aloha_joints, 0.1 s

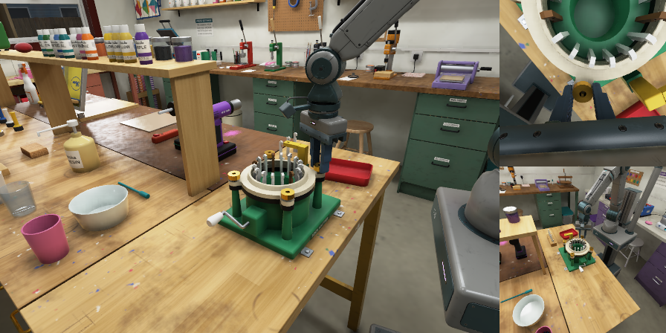R joints -15 11 -14 125 4 45 130, 439 14 1000, -1 0 -100, 75 -66 0, 26. Torso joints 532. Camera 316 643 1312, 39 -80 -44, -91 -42 -4
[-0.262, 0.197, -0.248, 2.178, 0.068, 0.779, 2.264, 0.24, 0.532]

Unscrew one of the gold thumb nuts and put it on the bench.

[-0.248, 0.196, -0.231, 2.179, 0.062, 0.778, 2.157, 0.00, 0.532]
